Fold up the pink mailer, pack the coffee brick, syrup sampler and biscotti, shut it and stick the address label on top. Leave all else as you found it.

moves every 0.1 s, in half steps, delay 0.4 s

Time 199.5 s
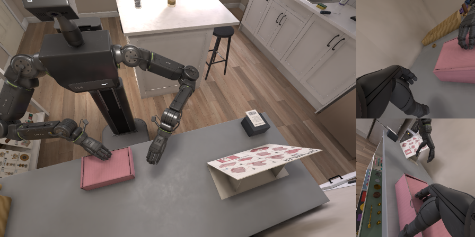C557 R418700329516598493589482459080t513492604i518584606m503587605r489586602l477584588e315669343 L485682320489597479539524589060t513496604i518424605m503425605r490424602l477425592e524649420

hold
R498486501 L513498507493496499500t500494500i500506500m500506500r500506500l500505500
R498462501 L538498516483488498500t500488500i500512500m500511500r500512500l500510500
R497438499i500503499 L562496524471482497500t500495500i500503500m500501500r500506500l500503500
R495428498m500502499 L574494529466478495500t501484499i500507500m500504500r500505500l499503499
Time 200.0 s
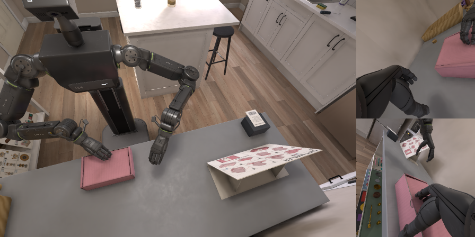C557 R418700329516598492589482459080t513492604i518584606m503587605r489586602l477584588e315669343 L486682320492598481538521590060t513496604i518424605m503425605r490424602l477425592e524649419

R485434488501496502500t500507500i500499499m499497499r500495500l500495502 L575494531463478494500t500498500i500503500m500503500r500502500l499496499
R471448474501492506500t500513500i500493499m499491499r500490500l500490504 L569496529465478493500t500497500i500505500r500504500l500503499
R457460461502488508500t500513500i500492499m499488500r500489500l500489504 L561496527468482494500m500505500
R448474452503486510500t500512500m500488500r500489500l500488501 L550498523471484497500t500489498i500506499m500502499e493490542
